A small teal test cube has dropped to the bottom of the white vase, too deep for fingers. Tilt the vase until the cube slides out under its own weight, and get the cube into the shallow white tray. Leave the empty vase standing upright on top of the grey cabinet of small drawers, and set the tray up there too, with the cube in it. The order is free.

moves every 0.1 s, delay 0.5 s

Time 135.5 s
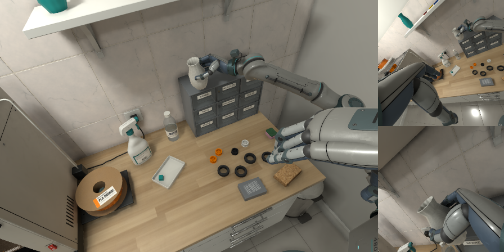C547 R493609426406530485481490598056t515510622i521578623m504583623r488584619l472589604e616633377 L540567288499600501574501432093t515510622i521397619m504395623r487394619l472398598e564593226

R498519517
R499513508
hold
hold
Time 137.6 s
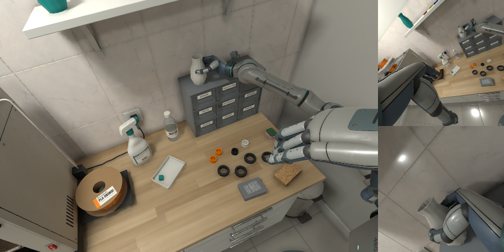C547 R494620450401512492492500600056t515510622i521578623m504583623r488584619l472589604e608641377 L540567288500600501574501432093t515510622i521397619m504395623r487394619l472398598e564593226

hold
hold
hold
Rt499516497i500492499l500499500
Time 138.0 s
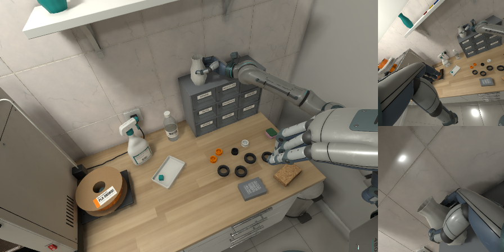C547 R494620449401512492492500600056t515510622i521578623m504583623r488584619l472589604e608641377 L540567288499600501574501432093t515510622i521397619m504395623r487394619l472398598e564593226

Rt499508499i500496500m500496499r500498500
Rt500499500i500501500m500501500r500501500l500501500
Rt500497500i500502500m500502500r500503500l500503499
Rt500496500i500504500m500504500r500505500l500504499
Rt500490499i500515499m500512500r500511500l500509496
Ri500515499m500510500r500509500l500506497
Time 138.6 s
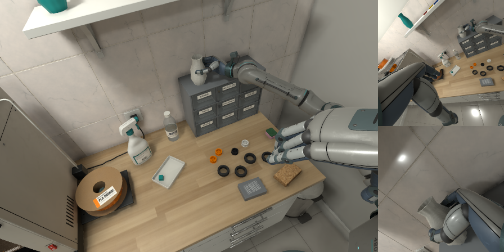C547 R494620449401512492492500600056t515510622i521578623m504583623r488584619l472589604e608641377 L540567288499600501574501432093t515510622i521397619m504395623r487394619l472398598e564593226

Rt500495500i500511499l500502499
hold
hold
hold
hold
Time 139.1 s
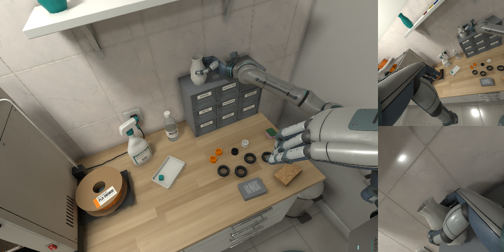C547 R494620449401512492492500600066t515505622i521584623m504589623r488590619l472593603e608641377 L540567288499600501574501432093t515510622i521397619m504395623r487394619l472398598e564593226

R512497502
R524495502
R536493501500500499500
R540493495501499498500t500505500i500494501m500495500r500493500l500499501
R539493481504496494500t500511500i500488502m500489500r500487500l500494503
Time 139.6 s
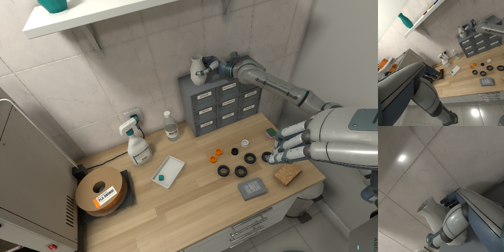C547 R494620449401512492492500600080t515500622i521595622m504595623r488596619l472595602e608641377 L540567288499600501574501432093t515510622i521397619m504395623r487394619l472398598e564593226

R533495467508494490500i500489501m500489500l500493503e547505506
R524496457510493488500t500509500i500486501m500489500r500488500l500491503e538506503
R516498451510492487500t500507500i500491500m500488500r500488500l500490503e528504501
R505504449510492487500i500491500m500488500r500488500l500490503
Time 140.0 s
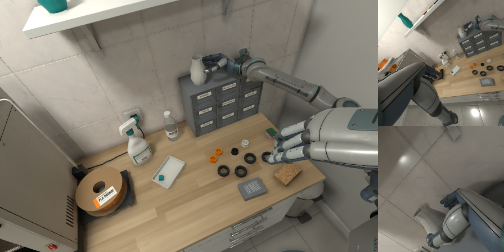C547 R505618450401513492492500600080t515500622i521595622m504595623r488596619l472595602e619639380 L540567288500600501574501432093t515510622i521397619m504395623r487394619l472398598e564593226

R496511451510492487500t500505500m500488500r500495500l500492502
R487519455509492487500t499506500i500493500m500494500r500495500l500490501
R480524458509492487500t499508500m500496500l500495501
R475527462510492488500t500509500l500496500
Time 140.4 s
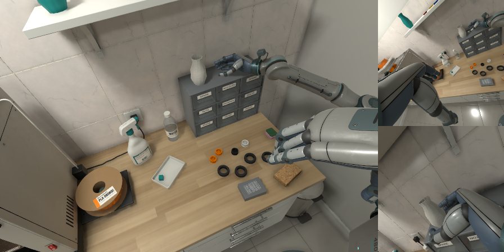C547 R517617437404525488486492599058t515510622i521582623m504584623r488583619l472588605e639640383 L540567288500600501574501432093t515510622i521397619m504395623r487394619l472398598e564593227

R473528465510492488500t500500499i500497499l500498500
R471529468510492487500t501505498i500495499m500498499e476493497
R470530470509493488500t500503500i500500499m500500499
R468531471509493488500t500504500i500501500l500499500
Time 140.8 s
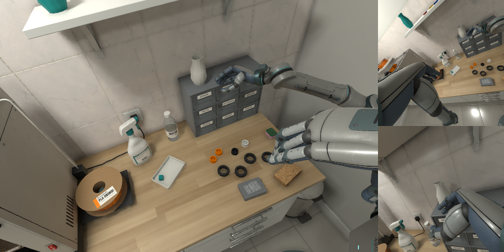C547 R516622416412545483473482594040t515517623i521573623m504570623r488573619l472577607e643640382 L540567288499600501574501432093t515510622i521397619m504395623r487394619l472398598e564593226

R468530473510493488500m500501500
R467532474510493488500
R467532475510493488500e461497489
R467533475510493488500
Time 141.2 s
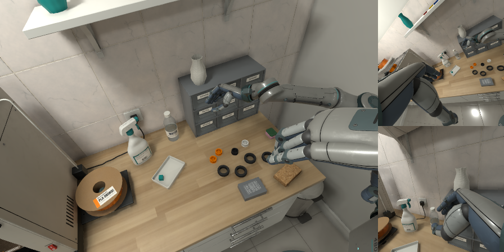C547 R503636399426565482456475586029t515523622i521567623m504568623r488570619l472572608e635636381 L540567288499600501574501432093t515510622i521397619m504395623r487394619l472398598e564593227

R467533475510493488500
R468533475510493488500
R469535476510493488500
R470536477510493488500e459512476
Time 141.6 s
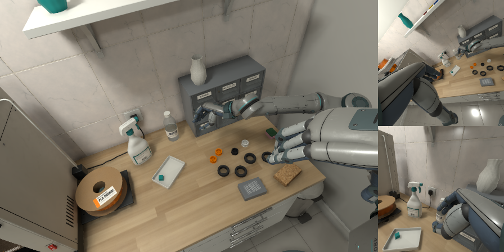C547 R490650388441580485443472577028t515526622i521569623m504569622r488570619l473571608e621632378 L540567288499600501574501432093t515510622i521397619m504395623r487394619l472398598e565593227

R471538477509493488500e459517474
R474540480509493489500e464520474
R478543483510493489500e467522473
R486543489509495490500e475522478
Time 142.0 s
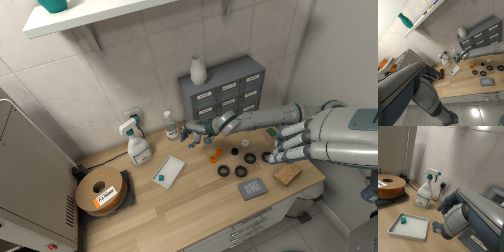C547 R476665378459591492430474566028t515526622i521569623m504569622r488570619l473571608e603632371 L540567288499600501574501432093t515510622i521397619m504395623r487394619l472398598e564593226

R493539494506496493500
R497533498503498497500
R499525500
R500514500
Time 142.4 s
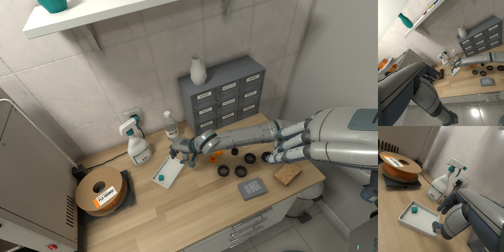C547 R464683369477597502419479555028t515526622i521569623m504569622r488570619l473571608e586639360 L540567288499600501574501432093t515510622i521397619m504395623r487394619l472398598e564593226

hold
R501500500500500500500
hold
R500500500
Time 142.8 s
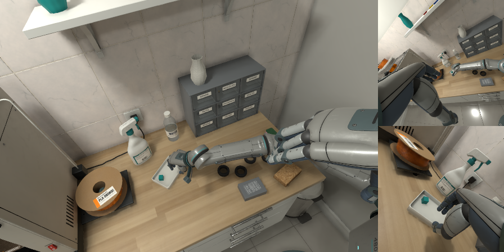C547 R462699367485599508415483549028t515526622i521569623m504569622r488570619l473571608e577647353 L540567288499600501574501432093t515510622i521397619m504395623r487394619l472398598e564593226

R499502499
R498504498
R498505498
R498505499
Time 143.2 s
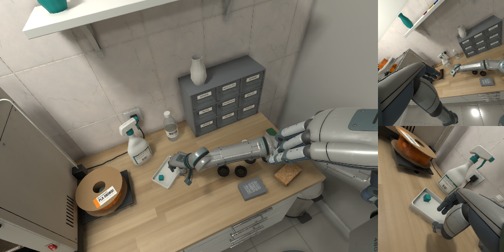C547 R462701367485599508415483549028t515526622i521569623m504569622r488570619l473571608e577648353 L540567288499600501574501432093t515510622i521397619m504395623r487394619l472398598e564593226

R499505499
R500505500
R500505500
R500505500501500500500
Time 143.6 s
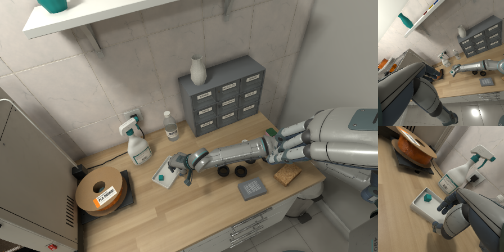C547 R461702366485599508415483549028t515526622i521569623m504569622r488570619l473571608e577649353 L540567288499600501574501432093t515510622i521397619m504395623r487394619l472398598e564593226

R500505500
R500505500
R500505500
R500505500
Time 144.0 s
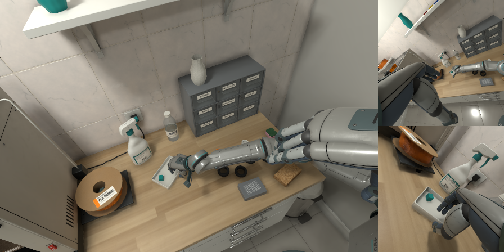C547 R461704366485599508415483549028t515526622i521569623m504569622r488570619l473571608e576650352 L540567288499600501574501432093t515510622i521397619m504395623r487394619l472398598e564593226

R500505500
R500505500
R500505500
R500505500
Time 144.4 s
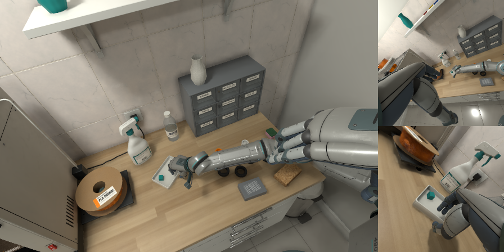C547 R461707366485598509415483549028t515526622i521569623m504569622r488570619l473571608e576650352 L540567288499600501574501432093t515510622i521397619m504395623r487394619l472398598e564593226

R500504500
R500504500
R500504500
R500503500
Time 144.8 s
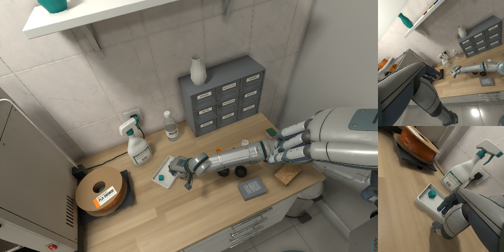C547 R461709366485598509415483549028t515526622i521569623m504569622r488570619l473571608e576651352 L540567288499600501574501432093t515510622i521397619m504395623r487394619l472398598e564593226

R500503500
R500505500
R500500500
hold
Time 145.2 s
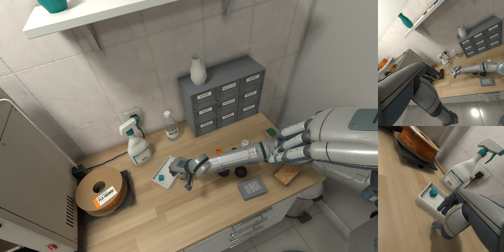C547 R461711366485598509415483549028t515526622i521569623m504569622r488570619l473571608e575652352 L540567288499600501574501432093t515510622i521397619m504395623r487394619l472398598e564593226

R499500501
hold
Rt500499500
hold
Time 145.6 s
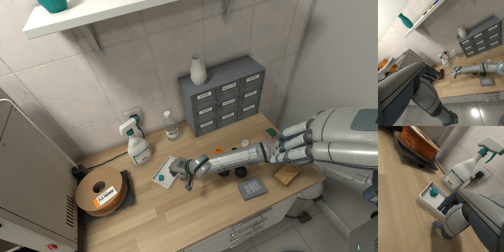C547 R461711366485598509415482549027t515527622i521569623m504569622r488570619l473571608e575652352 L541567288499600501574501432093t515510622i521397619m504395623r487394619l472398598e564593226

hold
R500497500
R500495500t500504500i500497500m500496500r500495500l500493500
R500496500
Ri500497500m500496500r500495500
Rt500504500i500497500m500496500r500495500l500496500
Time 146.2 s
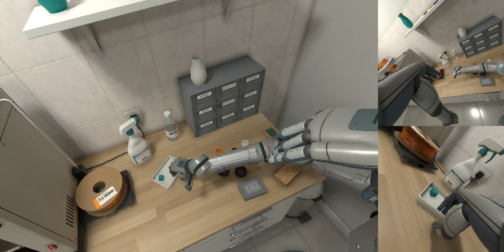C547 R461711366485598509415483549027t515526622i521569623m504569622r488570619l473571608e575652352 L540567288499600501574501432093t515510622i521397619m504395623r487394619l472398598e564593226

Ri500497500m500496500r500495500l500496500
Rt500503500i500497500m500496500r500495500l500496500
Rt500504500i500496499m500496500r500495500l500496500
Rt500504500i500496499m500496500r500497500
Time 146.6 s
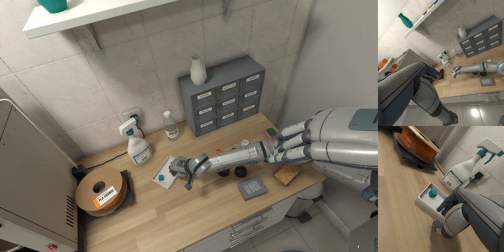C547 R461710366485598509415483549022t515529622i521566623m504566623r488566619l473566608e576651352 L540567288499600501574501432093t515510622i521397619m504395623r487394619l472398598e564593226

Rt500504500m500496500l500499500
Rt500503500i500499500
Ri500501500
hold
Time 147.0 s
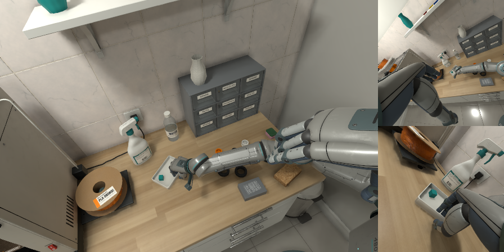C547 R461710366485598509415483549015t515532622i521563623m504562623r488561619l473562608e576651352 L540567288499600501574501432093t515510622i521397619m504395623r487394619l472398598e564593226

Ri500500501
Ri500503501m500501500
Rt500505499m500499500
Rt500501500i500499500m499500500
Ri500495499
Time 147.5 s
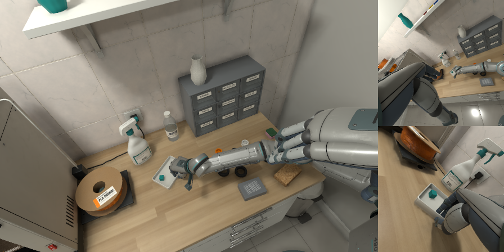C547 R461710366485598509415483549006t515537622i521560622m504557623r488558619l473560608e576651352 L540567288499600501574501432093t515510622i521397619m504395623r487394619l472398598e564593226

hold
Rt500505498i500498499m500498499
Rt500499500i500499499m501500500
Rt500503500i500497499m501496500r500495500l500496500
Rt500498501i500502501m500501501
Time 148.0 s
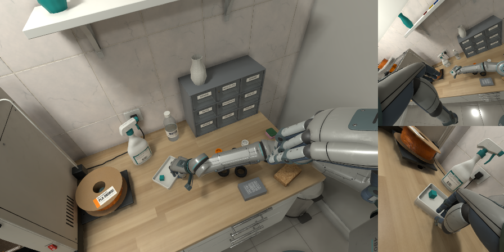C547 R461710366485598509415483549005t515540621i521562623m504557623r488558619l473560608e576651352 L540567288499600501574501432093t515510622i521397619m504395623r487394619l472398598e564593226

Ri500504501m500501500r500495500
Rt500498500i500503501r500500499l500497499
R500500500i500498500
Ri500496499r500501500
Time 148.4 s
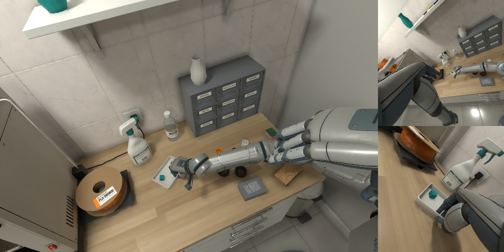C547 R461710366485598509415483549002t515540621i521558622m503557622r488558619l473560608e576651352 L540567288499600501574501432093t515510622i521397619m504395623r487394619l472398598e564593226

Ri500495499l500501500
Ri500496499r500501500l500502501
hold
Rt500501500i500499500r500499500l500499500
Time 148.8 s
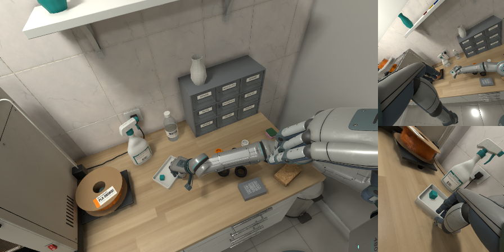C547 R461709366485598509415482549005t515538622i521560622m504557623r488554620l473556607e576651352 L540567288499600501574501432093t515510622i521397619m504395623r487394619l472398598e564593226

Rt501508497i500497499m500498499r500499500l500497500
Rt501514495i499494498m500497499
Rt502518492i499491497m500495498r500498499
Rt502515494r500497499
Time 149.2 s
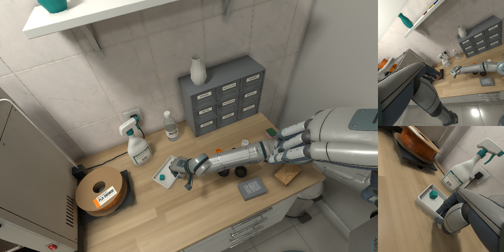C547 R461709366485598509415483549004t515537622i521556621m504557623r488555620l473555607e576651352 L540567288499600501574501432093t515510622i521397619m504395623r487394619l472398598e564593226

Ri499490497
Rt502514494i499490496
hold
R500498500
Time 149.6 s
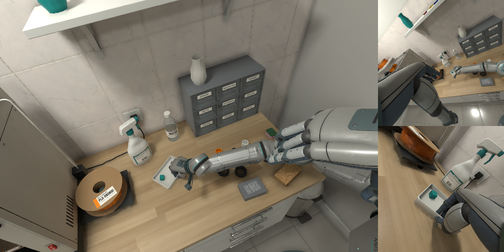C547 R461709366485598509415483549000t515540621i521555621m504556622r488555619l473554607e576651352 L540567288499600501574501432093t515510622i521397619m504395623r487394619l472398598e564593226

R502487501
R504474502
R506462504500501500500
R509456505500502500500
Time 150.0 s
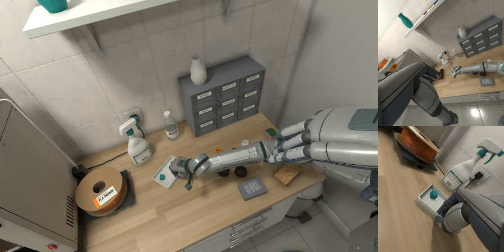C547 R461709366485598509415483549000t515541621i520554621m504555622r487554619l473553607e576651352 L540567288500600501574501432093t515510622i521397619m504395623r487394619l472398598e564593226

R514454508500503500500e514477510
R519455511500504500500e518478513
R525457515500505500500e523477516
R531460517500505499500
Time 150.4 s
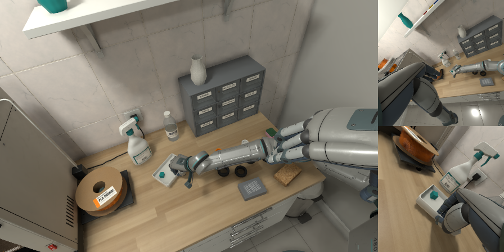C547 R462704366485598509415483549000t515541621i520555621m504555622r487553619l473553607e577648353 L540567288500600501574501432093t515510622i521397619m504395623r487394619l472398598e564593226

R534463519500506499500
R536466520499506500500t501514494i500489496
R537469521499506500500
R538471522500507499500e532488514
